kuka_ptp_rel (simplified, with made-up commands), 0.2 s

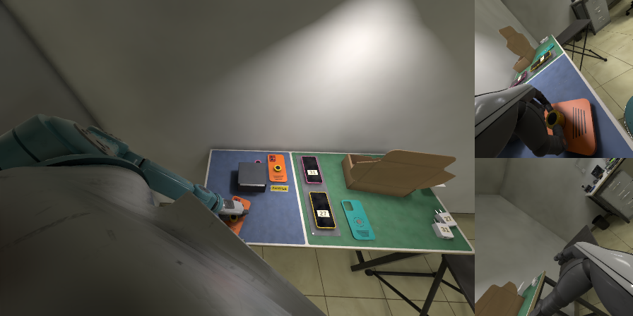R joints -11 32 -12 14 21 88 127, 202 -508 104, 81 57 11, 58 -81 -11, 96, tips 15 -12 123, 21 106 124, 4 106 125. L joints 12 57 -74 103 -11 -24 60, 262 233 15, 0 0 -100, -82 57 0, 16, tips 17 -25 106, 17 -67 107, 6 -45 63. Torso joints 480. Base. Head 42 52. Camera 79 50 730, 46 41 -79, 67 -74 0

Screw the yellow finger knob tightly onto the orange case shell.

R: PTP_REL {A1 0.09, A2 -0.02, A3 -0.02, A4 -0.18, A5 -0.03, A6 0.09, A7 0.04}
L: PTP_REL {A1 15.60, A2 0.85, A3 -17.04, A4 -3.51, A5 9.11, A6 10.49, A7 -12.34}
L: GRIP(0.9)
